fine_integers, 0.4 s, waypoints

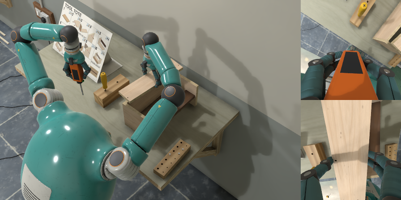R 516 42 244, 0 0 -100, -10 -99 0, 79, tips 0 -50 146, 12 46 146, -12 46 147. L 247 236 336, -1 -1 -100, 50 -87 0, 35, tips 0 26 144, 12 -26 146, -12 -26 146. Base. Camera -410 -891 1605, 46 47 -76, 69 -72 -3
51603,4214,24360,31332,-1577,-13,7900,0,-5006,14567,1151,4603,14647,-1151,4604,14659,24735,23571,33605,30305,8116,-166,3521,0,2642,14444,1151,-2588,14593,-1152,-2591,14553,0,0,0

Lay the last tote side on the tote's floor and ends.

51887,5401,20873,31455,359,0,6412,0,-2548,14289,1151,2658,14454,-1151,2767,14474,24705,23530,33713,30300,8114,-166,1986,0,-983,12732,1152,118,13673,-1152,407,13391,-1,2,0
